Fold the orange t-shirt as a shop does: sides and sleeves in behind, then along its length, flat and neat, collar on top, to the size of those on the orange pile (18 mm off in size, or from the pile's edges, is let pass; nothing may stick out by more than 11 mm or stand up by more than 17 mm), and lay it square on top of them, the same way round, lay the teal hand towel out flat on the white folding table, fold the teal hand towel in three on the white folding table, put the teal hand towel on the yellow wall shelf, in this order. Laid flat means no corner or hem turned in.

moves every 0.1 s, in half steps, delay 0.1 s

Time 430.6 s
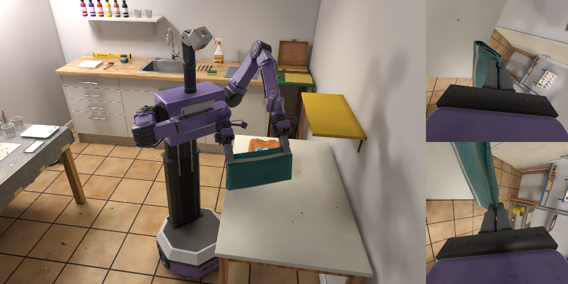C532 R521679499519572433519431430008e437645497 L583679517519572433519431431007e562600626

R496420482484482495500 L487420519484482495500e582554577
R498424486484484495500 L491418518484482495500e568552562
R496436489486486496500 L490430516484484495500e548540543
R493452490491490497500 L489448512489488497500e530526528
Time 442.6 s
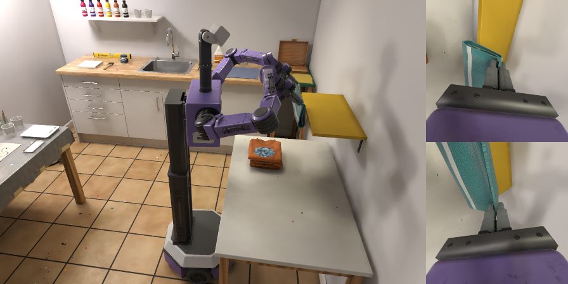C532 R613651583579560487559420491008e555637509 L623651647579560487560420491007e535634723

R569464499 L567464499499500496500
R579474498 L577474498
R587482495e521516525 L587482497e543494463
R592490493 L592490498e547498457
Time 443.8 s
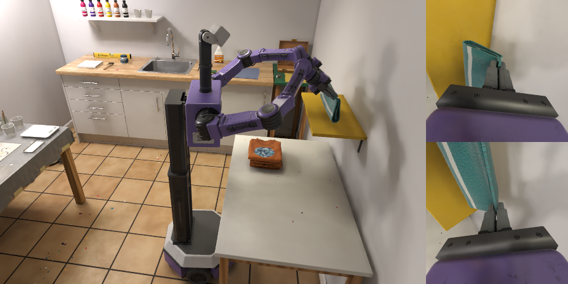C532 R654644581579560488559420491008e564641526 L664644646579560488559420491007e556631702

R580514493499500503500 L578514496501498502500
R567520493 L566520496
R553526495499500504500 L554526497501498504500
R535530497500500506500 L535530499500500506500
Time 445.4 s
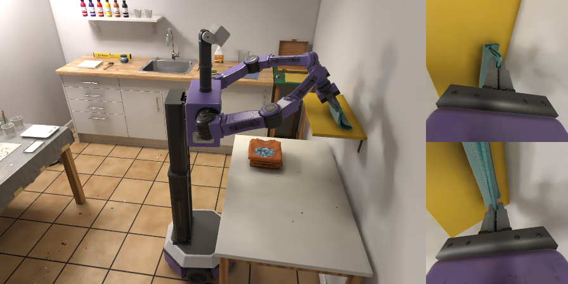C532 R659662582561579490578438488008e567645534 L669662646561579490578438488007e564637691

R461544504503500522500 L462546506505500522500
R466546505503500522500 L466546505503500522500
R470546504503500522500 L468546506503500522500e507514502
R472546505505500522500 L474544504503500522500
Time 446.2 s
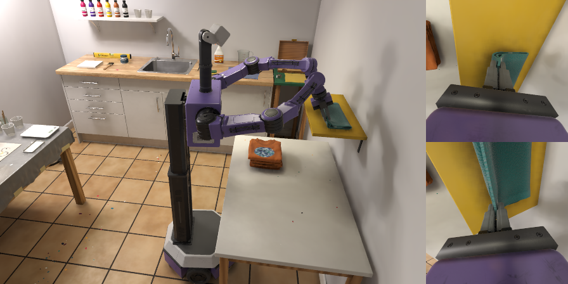C532 R649676584542591494590458486008e567650532 L659676648542591493590458486007e564639693

R490528501501500510500 L490528501501500510500
R494524500501500508500 L492524501501500508500
R496518499500500506500 L494520500
R497514499 L498514501502500506500
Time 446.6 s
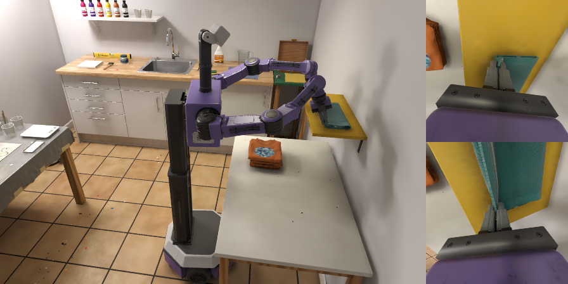C532 R647681584536593495592463486008e568652532 L657681648536593494592463486007e565641692

R498510501499500504500
R500508500 L503510501
hold
L503508501
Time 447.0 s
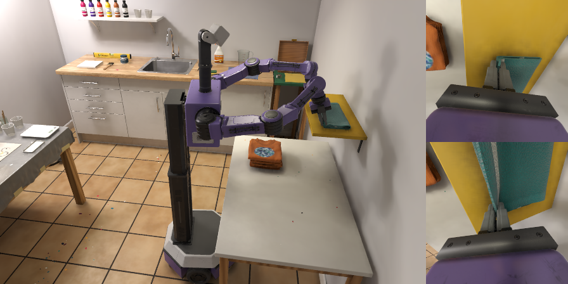C532 R646682584534594495593465486008e568652532 L656682648534594494593465486007e565641692

hold
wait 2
R502502499500500500504
R502502499500500500510 L503506501500500500504
R500502500 L498504501
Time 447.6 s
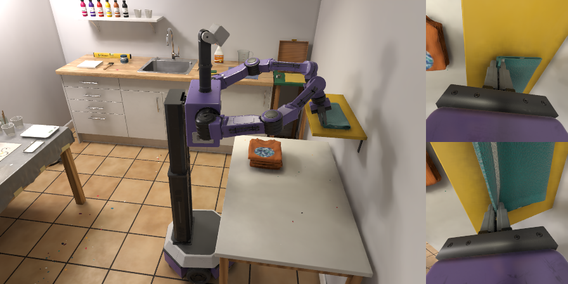C532 R646682584534594495593465486008e568652532 L656682648534594495593465486007e565641692

R496498501 L496502501500500500508
R492496502 L492496501
R488494502500500500511 L490494501500500500509
R488494502 L488494502
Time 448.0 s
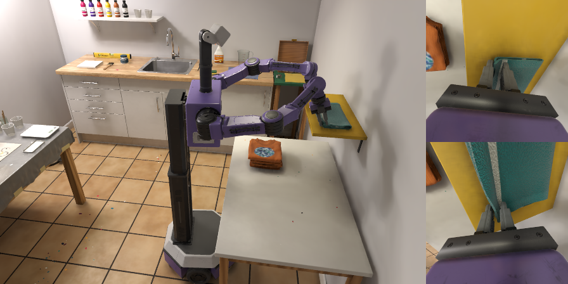C532 R646683584534594495593465486018e568652532 L656683648534594495593465486020e564641693

R488494502500500500509 L488494502500500500509
R490494501 L490496501
R490496501500500500508 L490494501500500500508
R488494502 L490494501
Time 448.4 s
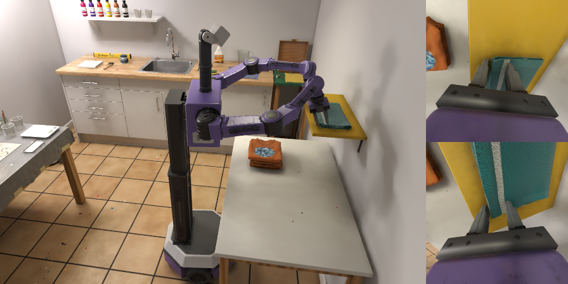C532 R644682584534594495593465486038e567652531 L654682649534594495593465486038e564640694

R488492502500500500504 L488490502500500500504
R490484501 L490486501
R494476500 L492478501
R496466501 L496468499
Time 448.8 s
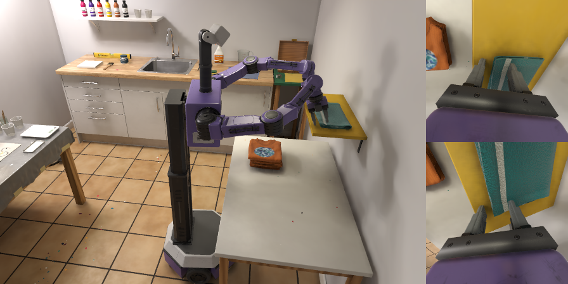C532 R643680585534594494593465486050e567651530 L652680649534594495593465486050e563639696

R496458501502500499500 L497460499e499490492
R496454499 L497454499e499490492
R496452499501500497500 L496452499499500498500
R488450502499500496500 L488452502499500496500
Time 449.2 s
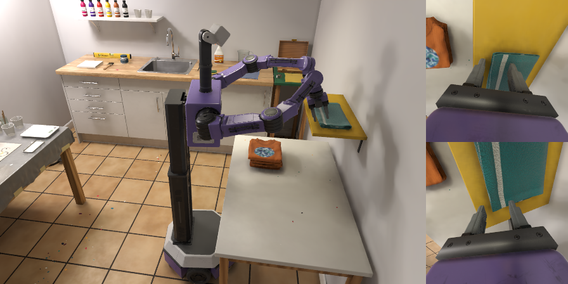C532 R642674585534594495593465486050e567648530 L652675649534594495593465486050e562637695

R478450503498502494500 L478450503500500494500
R462448506499500490500 L462450506499500490500
R448450508498500488500 L446452509498498488500
R432458509497500484500 L430460510498500486500
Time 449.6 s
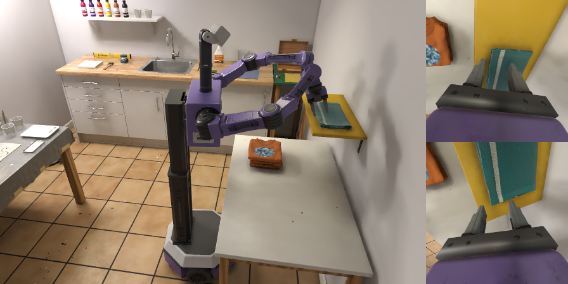C532 R639666585537593494592463486050e565643530 L649667649537593494592462486050e560634697

R418470512497500484500e484492457 L420468511497500484500e442494575
R409482512496500482500 L410480514497500484500e438504581
R406490514499500484500 L406488516497500484500
R406494516499500484500 L406494514497500484500
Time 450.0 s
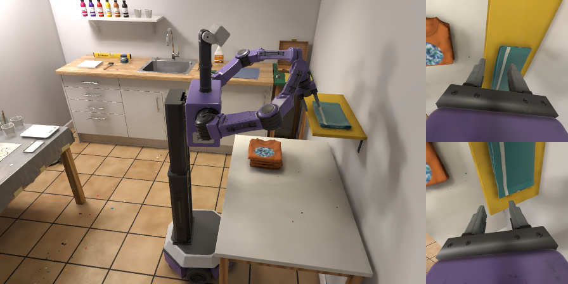C532 R627661587546589493588454487050e563641523 L637661651545589493588454487050e551632709

R412496514498500486500 L411496512498500486500
R428496511498500488500 L427498509498500488500
R447498506 L447498506499500492500
R470500504499502496500 L470500505
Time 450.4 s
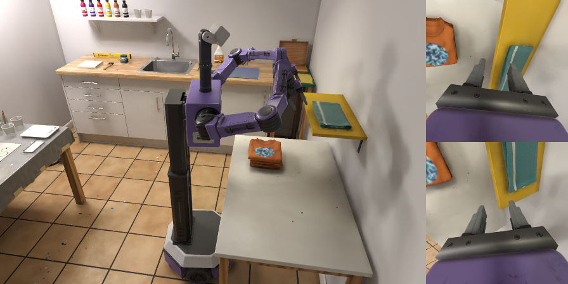C532 R613660589554584492583446487050e560640517 L623660653553584492583446488050e541634720

hold
L498502501
hold
hold
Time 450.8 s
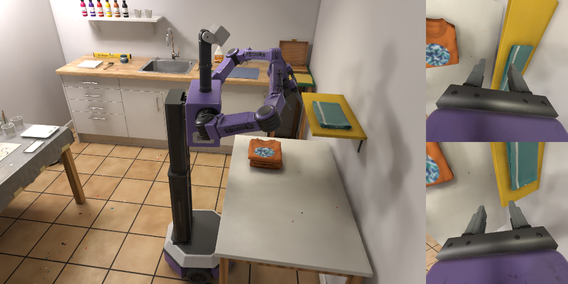C532 R609660590555583492582444487050e559639516 L619660654555583492582444488050e538634722

hold
hold
hold
hold
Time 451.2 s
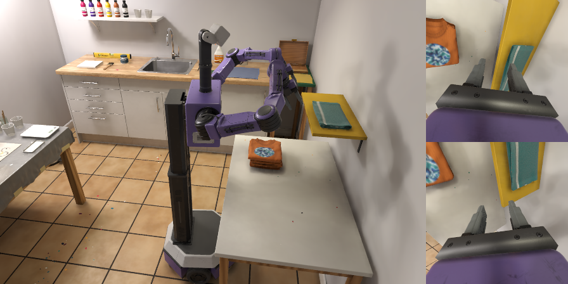C532 R609660590555583491582444487050e559639516 L619660654555583492582445488050e538634722

hold
hold
hold
hold
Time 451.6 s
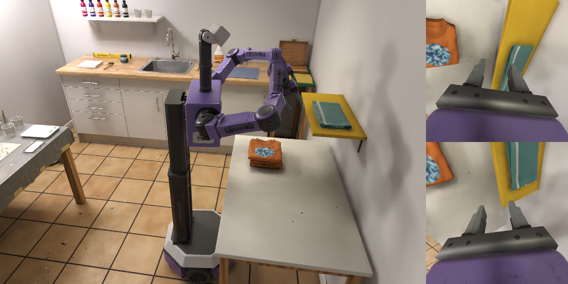C532 R609660590555583491582444487050e559639516 L619660654555583492582445488050e538634722

hold
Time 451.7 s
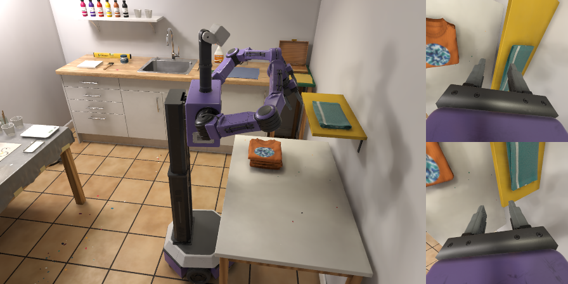C532 R609660590555583491582444487050e559639516 L619660654555583492582445488050e538634722

hold
hold
hold
hold
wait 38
done
